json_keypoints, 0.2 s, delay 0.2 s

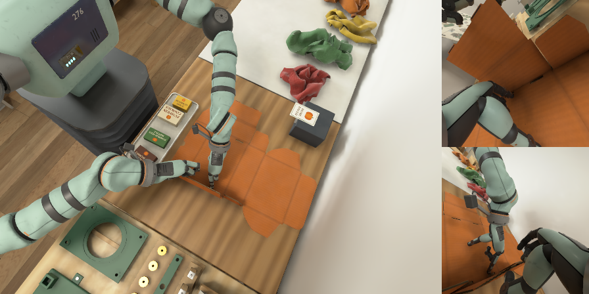R 466 -123 134, 27 20 -94, 74 58 34, 27, tips 11 13 90, 13 68 92, 5 37 62. L 515 -49 10, 0 0 -100, -44 90 0, 61, tips 13 11 103, 13 -89 104, 6 -37 62. Base. Camera 607 -256 780, -14 36 -92, 87 48 6
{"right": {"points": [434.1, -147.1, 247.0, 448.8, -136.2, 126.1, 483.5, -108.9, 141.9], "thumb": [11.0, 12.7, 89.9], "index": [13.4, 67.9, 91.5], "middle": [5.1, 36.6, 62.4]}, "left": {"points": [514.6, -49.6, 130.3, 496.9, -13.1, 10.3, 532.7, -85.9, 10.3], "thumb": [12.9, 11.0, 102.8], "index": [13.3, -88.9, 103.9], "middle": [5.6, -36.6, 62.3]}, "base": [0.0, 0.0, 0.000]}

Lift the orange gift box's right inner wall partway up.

{"right": {"points": [415.6, -140.4, 251.8, 428.4, -129.7, 130.5, 464.2, -101.1, 146.5], "thumb": [14.0, 10.7, 89.9], "index": [13.6, 68.1, 90.9], "middle": [5.1, 36.6, 61.7]}, "left": {"points": [512.4, -47.5, 143.7, 500.1, -22.0, 24.1, 523.1, -70.0, 23.4], "thumb": [12.4, -10.3, 90.9], "index": [12.2, -71.6, 94.7], "middle": [5.7, -36.6, 62.2]}}
